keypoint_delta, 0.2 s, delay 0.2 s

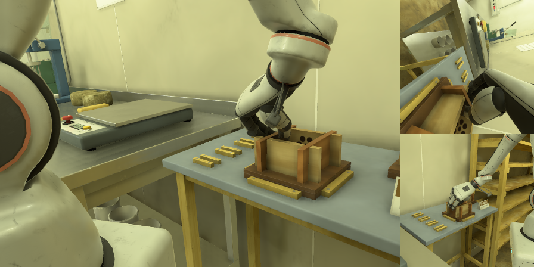R 160 217 653, 44 79 43, -69 0 72, 8, tips 21 51 177, 33 80 178, 9 81 178, -14 61 80, -31 59 72. Base. Camera 294, -2 28 96, 100 9 0

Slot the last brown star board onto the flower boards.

R500500500503500497497500503t501499500i500502500m500502500r500500500l501500500
